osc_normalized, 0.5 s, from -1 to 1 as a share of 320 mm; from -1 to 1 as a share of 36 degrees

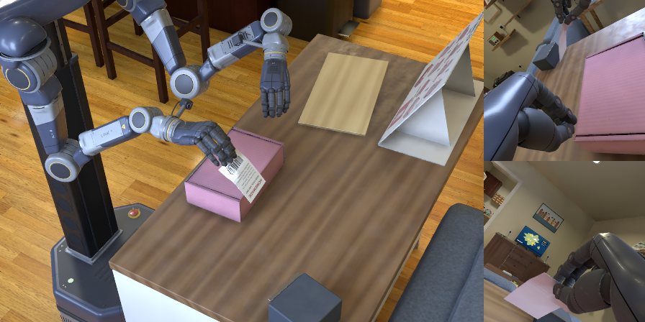R 583 -115 209, 82 -3 -57, 57 -2 82, 0, tips 16 40 123, 21 51 125, 4 51 125, -12 48 121, -28 49 109. L 554 125 161, 10 -22 -97, -43 87 -24, 0, tips 13 -40 124, 22 -49 125, 4 -50 125, -12 -51 122, -27 -53 109. Base. Camera 1274 -1128 1320, -40 62 -68, 86 51 -4

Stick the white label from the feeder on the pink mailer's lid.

[-0.180, 0.248, -0.036, 0.000, -0.003, 0.088, 1.00, 0.000, 0.000, 0.000, 0.000, 0.000, 0.000, 0.000, 0.000, 0.000, 0.000, 0.000, 0.000, 0.000, 0.000, 0.000, 0.015, -0.038, -0.026, 0.007, -0.002, -0.057, 1.00, 0.000, 0.000, 0.000, 0.000, 0.000, 0.000, 0.000, 0.000, 0.000, 0.000, 0.000, 0.000, 0.000, 0.000, 0.000, 0.000, 0.000, 0.000]
